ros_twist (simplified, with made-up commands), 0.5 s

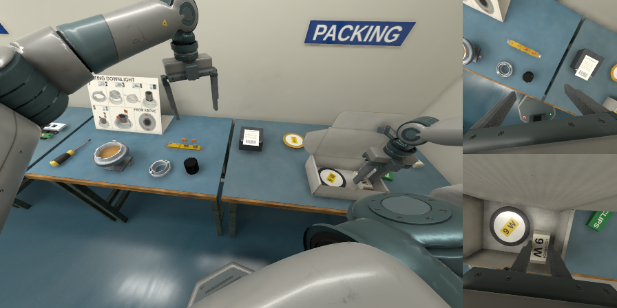R 213 -672 863, 0 0 -100, -54 -84 0, 39. L 616 -138 1103, 0 0 -100, 0 -100 0, 128. Base. Camera 125 -38 1410, 61 -29 -74, -43 -90 0

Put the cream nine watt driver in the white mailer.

right_twist: {linear: {x: 0.000, y: 0.001, z: -0.063}, angular: {x: 0.00, y: -0.01, z: 0.00}}
right_gripper: {position: 0.036}
left_twist: {linear: {x: 0.000, y: 0.000, z: 0.000}, angular: {x: 0.00, y: 0.00, z: 0.00}}
left_gripper: {position: 0.128}
cmd_vel: {linear: {x: 0.000, y: 0.000}, angular: {z: 0.000}}
